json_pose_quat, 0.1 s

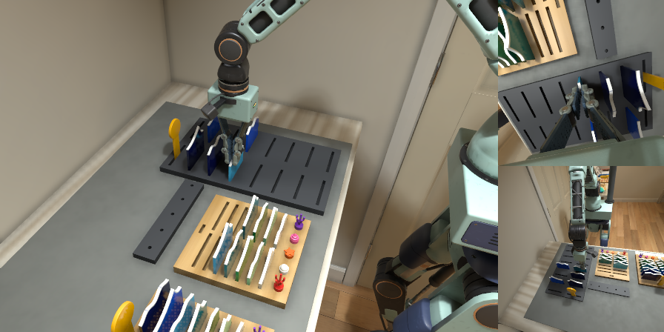R 570 27 93, 0 0 -100, 100 1 0, 5. Base. Camera 308 710 688, 23 -72 -65, -94 -34 4
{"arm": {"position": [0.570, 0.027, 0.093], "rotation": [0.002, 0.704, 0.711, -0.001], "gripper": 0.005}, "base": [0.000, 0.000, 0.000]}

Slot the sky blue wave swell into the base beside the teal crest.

{"arm": {"position": [0.570, 0.027, 0.096], "gripper": 0.000}}
